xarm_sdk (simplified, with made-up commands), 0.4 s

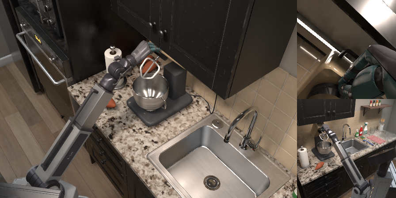R 608 -471 1338, 63 -65 -43, 29 -31 90, 0, tips 14 41 122, 20 48 119, 5 45 120, -12 48 118, -27 69 108. Camera -648 -612 2321, 68 9 -73, 14 -99 0
arm.set_servo_cartesian([607.6, -471.3, 1337.9, 115.3, -0.4, 44.3])
arm.set_gripper_position(0)
arm.move_thumb(14.1, 41.5, 122.1)
arm.move_index(20.5, 47.5, 118.7)
arm.move_middle(4.7, 44.7, 119.8)
arm.move_ring(-11.7, 47.7, 117.8)
arm.move_little(-27.4, 68.9, 107.7)

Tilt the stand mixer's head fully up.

arm.set_servo_cartesian([580.4, -442.9, 1333.2, 116.3, -0.3, 44.8])
arm.set_gripper_position(302)
arm.move_thumb(15.4, 20.8, 121.9)
arm.move_index(20.5, 70.3, 122.6)
arm.move_middle(4.3, 69.8, 122.8)
arm.move_ring(-13.2, 74.0, 119.3)
arm.move_little(-27.4, 74.8, 107.7)
